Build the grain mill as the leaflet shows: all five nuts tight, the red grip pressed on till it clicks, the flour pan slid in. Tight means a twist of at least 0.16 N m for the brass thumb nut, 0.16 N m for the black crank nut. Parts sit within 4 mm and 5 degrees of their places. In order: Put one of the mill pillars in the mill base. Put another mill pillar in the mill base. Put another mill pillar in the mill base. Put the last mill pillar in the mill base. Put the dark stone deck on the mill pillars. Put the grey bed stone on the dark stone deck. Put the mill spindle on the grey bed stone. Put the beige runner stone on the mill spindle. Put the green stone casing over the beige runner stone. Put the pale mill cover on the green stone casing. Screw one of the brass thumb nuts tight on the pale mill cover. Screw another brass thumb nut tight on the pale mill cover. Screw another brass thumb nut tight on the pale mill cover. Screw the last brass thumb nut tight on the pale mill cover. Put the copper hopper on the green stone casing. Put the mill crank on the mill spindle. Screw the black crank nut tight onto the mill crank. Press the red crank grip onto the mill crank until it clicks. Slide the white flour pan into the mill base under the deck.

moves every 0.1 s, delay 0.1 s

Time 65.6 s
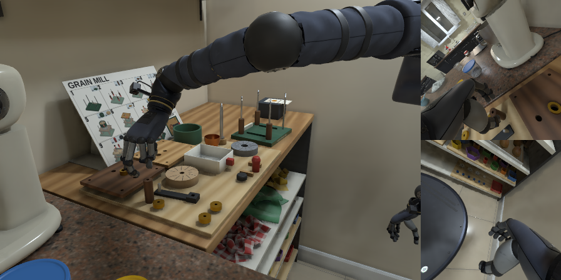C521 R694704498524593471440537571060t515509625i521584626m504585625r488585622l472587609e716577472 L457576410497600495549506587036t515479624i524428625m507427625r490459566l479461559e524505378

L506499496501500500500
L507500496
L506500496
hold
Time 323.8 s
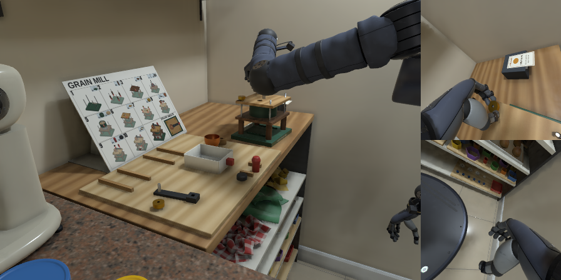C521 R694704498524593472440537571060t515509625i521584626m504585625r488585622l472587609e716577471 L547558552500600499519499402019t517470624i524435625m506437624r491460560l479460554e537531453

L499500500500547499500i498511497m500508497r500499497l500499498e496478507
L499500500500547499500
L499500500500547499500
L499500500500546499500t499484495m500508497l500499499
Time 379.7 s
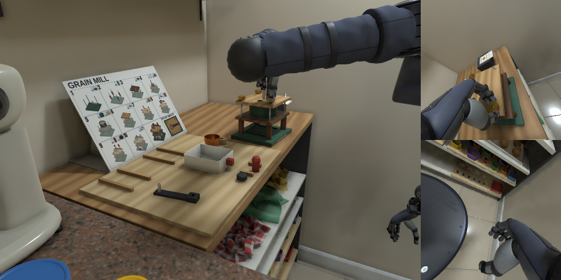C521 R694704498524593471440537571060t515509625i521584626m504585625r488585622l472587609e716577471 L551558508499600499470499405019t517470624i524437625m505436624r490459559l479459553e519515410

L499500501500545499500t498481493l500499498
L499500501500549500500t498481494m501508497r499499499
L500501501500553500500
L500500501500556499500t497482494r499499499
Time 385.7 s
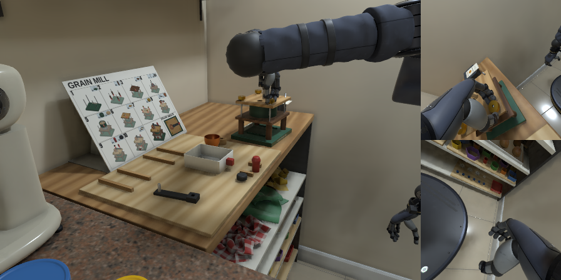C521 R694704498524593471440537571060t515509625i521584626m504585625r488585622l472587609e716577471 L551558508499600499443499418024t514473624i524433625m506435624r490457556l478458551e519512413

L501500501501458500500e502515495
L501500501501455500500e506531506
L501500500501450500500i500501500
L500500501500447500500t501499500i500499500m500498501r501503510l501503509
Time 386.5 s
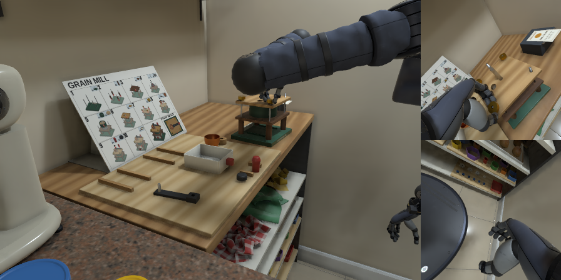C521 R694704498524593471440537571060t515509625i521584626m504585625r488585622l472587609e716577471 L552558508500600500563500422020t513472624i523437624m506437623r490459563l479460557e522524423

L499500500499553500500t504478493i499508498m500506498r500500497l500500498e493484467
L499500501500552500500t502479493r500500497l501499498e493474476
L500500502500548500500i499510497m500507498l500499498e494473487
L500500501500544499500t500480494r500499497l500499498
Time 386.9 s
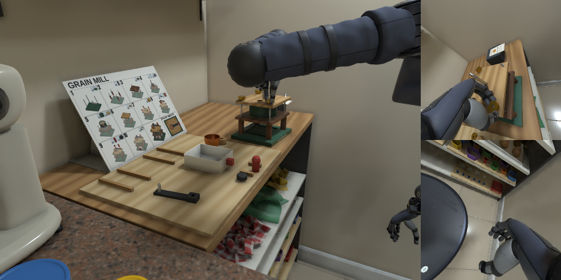C521 R694704498524593472440537571060t515509625i521584626m504585625r488585622l472587609e716577471 L551558508499600500493500400019t515470624i523435625m506437624r490460559l479460554e519517411

L499500501500544499500t500480493l500499498
L499500501500545499500
L500500501500546500500
L500500501499550500500t500481494r499499499l500499499
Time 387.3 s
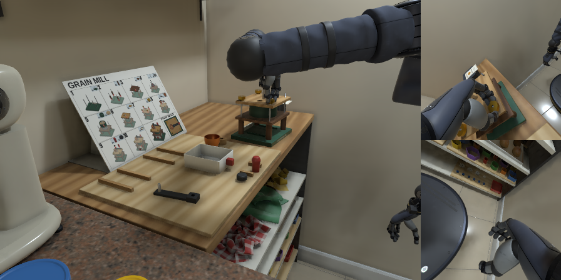C521 R694704498524593472440537571060t515509625i521584626m504585625r488585622l472587609e716577471 L551558508499600500434499425019t515470624i524435625m506437624r490459557l479459552e519515414

L500500501499554500500e507501544
L500500501499556499500
L500500501499557500500
L500500501499557500500
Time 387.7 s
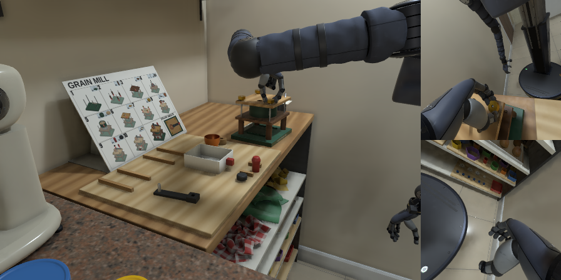C521 R694704498524593471440537571060t515509625i521584626m504585625r488585622l472587609e716577471 L551558508499600500400499495019t514470624i524435625m506437624r490458556l478458551e522516431

L500500500499548500500t499489497i499506499m500504499e515488540
L500500500499526500500t500498500i500501500m500501500
Lt500501500i500499500m500499500
Lt500502500i500498500m500498500
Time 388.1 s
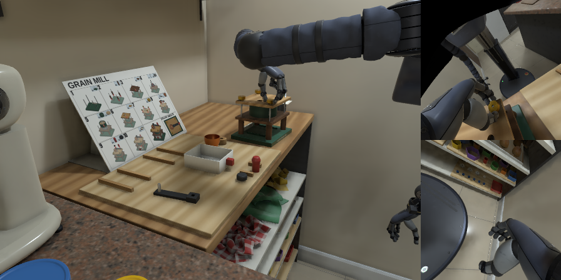C521 R694704498524593471440537571060t515509625i521584626m504585625r488585622l472587609e716577471 L551558509500600500412500548020t514471624i524435625m506437625r490458556l478458551e527513446

hold
hold
L500500500500492500500
L500500500500471500500
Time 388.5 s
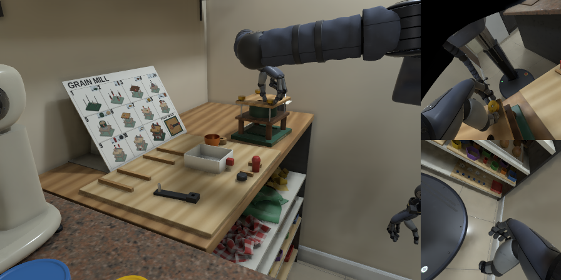C521 R694704498524593471440537571060t515509625i521584626m504585625r488585622l472587609e716577471 L551558509500600500411500546024t514472624i524433625m506435625r490458556l478458551e527513447

L499500499501452500500e483502459
L499499498501445500500
L500499498501445500500
L500499500501445499500
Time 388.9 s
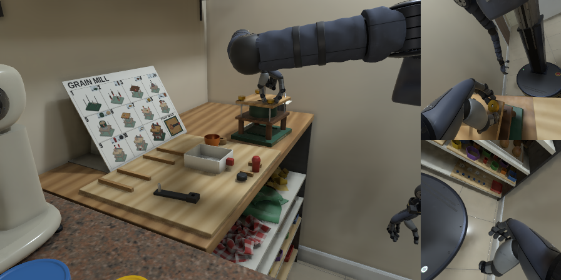C521 R694704498524593471440537571060t515509625i521584626m504585625r488585622l472587609e716577471 L551559508499600499402499480024t514473624i524432625m506434625r490458556l478458551e522514432

L500499501501446499500i500501499e493495457
L501499501501451500500i500502500
L501499500501456500500i500502500
L501500499502458500500
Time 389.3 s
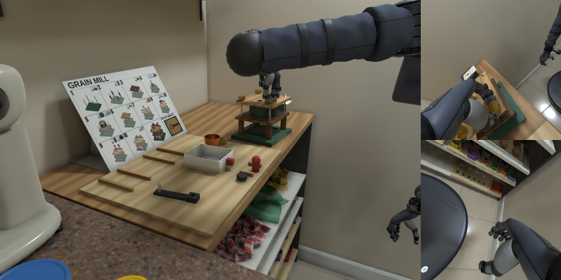C521 R694704498524593471440537571060t515509625i521584626m504585625r488585622l472587609e716577472 L551559509499600499443498418024t514473624i524433625m506435625r490458556l478458551e519512415

L501500500501459500500e500504490
L501500500501458499500e503519499
L501500501501454499500e506529510
L500500501500449500500t501500500i500503500m501502500r500502510l501503509
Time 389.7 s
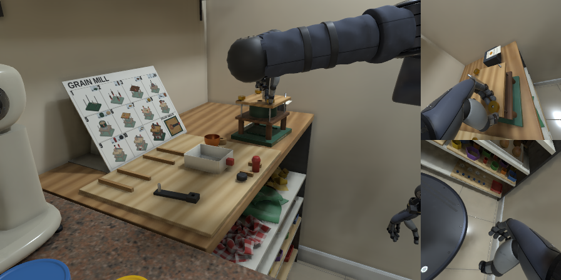C521 R694704498524593472440537571060t515509625i521584626m504585625r488585622l472587609e716577471 L551559508500600500503500400024t514473624i524434625m506435625r490458556l478458551e519515410

L500500501500446500500t502493499i499503500r500502509l501503508
L500499501500450501500t502485496i499506498m500505498r500501505l500502504
L501499501500486501500t503476493i498509497m499508497r500499498l500500498
L500500501499528501500r500500497
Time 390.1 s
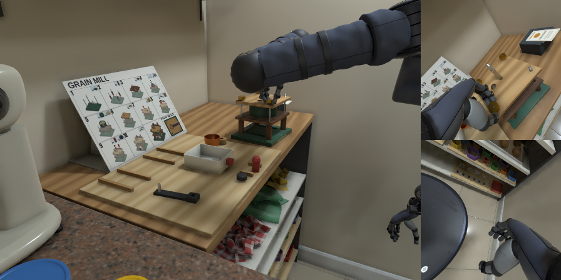C521 R694704498524593471440537571060t515509625i521584626m504585625r488585622l472587609e716577472 L551558508500600501566501425020t512472624i523437625m506437624r490460564l479461558e522523422

L499500500499548500500t505477493i499509498m500508498r500500497l501499498
L499500500499550500500r500500497l501499498e494484472
L500500501500548500500t503479493i499511497m500507497l501499498
L500500502500546500500t501481494r500499497l500499498
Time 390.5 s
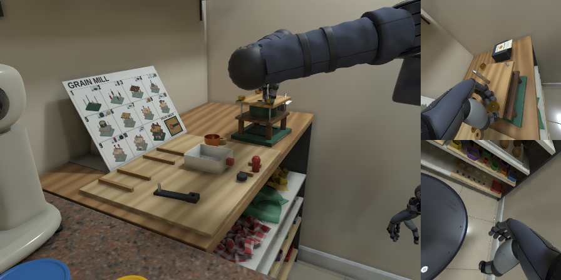C521 R694704498524593472440537571060t515509625i521584626m504585625r488585622l472587609e716577471 L551558508499600500515500401018t515470624i524436625m506438625r490460560l479460555e520519412

L500500501500546499500t500483495i498509497m500505498l500500498
L500500501500546499500t500485495i499508497m500504498r500499498l500500498
L500500501500546500500t500487496i499507498m500503499r500499498l500499498
L500500501500548500500
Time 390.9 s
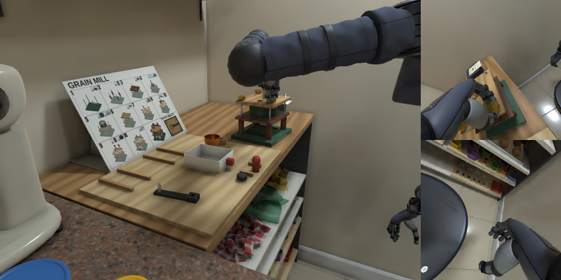C521 R694704498524593471440537571060t515509625i521584626m504585625r488585622l472587609e716577471 L551558508499600500442500419019t515471624i524436625m506438624r490459557l479460552e519517412

L500500500499552500500t500486496m500504498r500499499e505501539
L500500500499555500500r500499499
L500500500499556500500e511493550
L500500500500556500500
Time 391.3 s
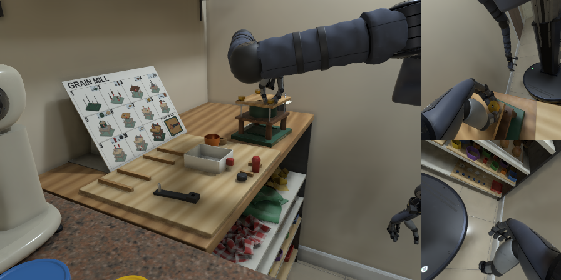C521 R694704498524593471440537571060t515509625i521584626m504585625r488585622l472587609e716577471 L551559508500600500401500483019t514470624i524436625m506437624r490457556l478458551e522518428

L500500500500555501500t500485495i499509497m500505498e516488547
L500499500499539501500m500506498
L500499500499517501500e505490515
Re502500501 Lt500484495i498509497
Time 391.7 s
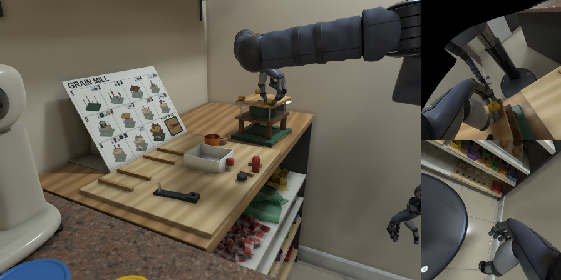C521 R694704498524593471440537571060t515509625i521584626m504585625r488585622l472587609e716577471 L551558509500600500412500547019t514470624i524436625m506437624r490457556l478458551e527514446

Lt500487497i498507498m500504499
Lt500489497
Lt500490498i499506499m500504499
L499500500t500495499i500503499m500502499
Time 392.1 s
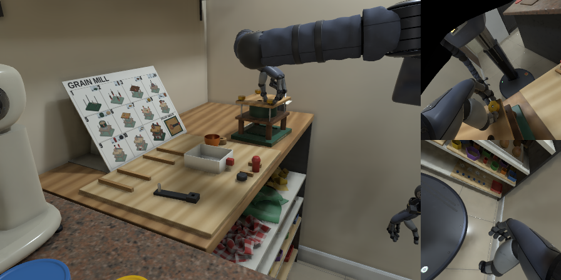C521 R694704498524593471440537571060t515509625i521584626m504585625r488585622l472587609e717577472 L551558508500600500412500548019t513470624i524436625m506437625r490457556l478458551e527513447

Lt500500499i501500500m500500499
Lt500502500i500499500m500498500
Lt500502500i500498500m500498500
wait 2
L500500500500484500500
